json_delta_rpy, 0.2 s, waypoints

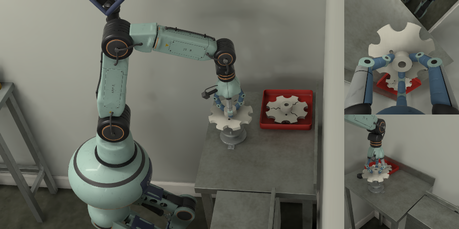R 384 77 135, -1 -1 -100, -18 98 0, 35, tips 0 -25 145, 22 13 146, -22 13 145. Camera 685 -1325 1425, -26 70 -66, 96 21 -16

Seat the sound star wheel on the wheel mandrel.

{"arm": {"position": {"x": 1.0, "y": -0.2, "z": -14.0}, "rotation": {"roll": 0.0, "pitch": 0.0, "yaw": -0.5}, "grip": 0.14, "thumb": {"thumb_x": 0.0, "thumb_y": 26.7, "thumb_z": -13.9}, "index": {"index_x": -33.1, "index_y": -19.8, "index_z": -22.9}, "middle": {"middle_x": 32.4, "middle_y": -18.0, "middle_z": -21.8}}}
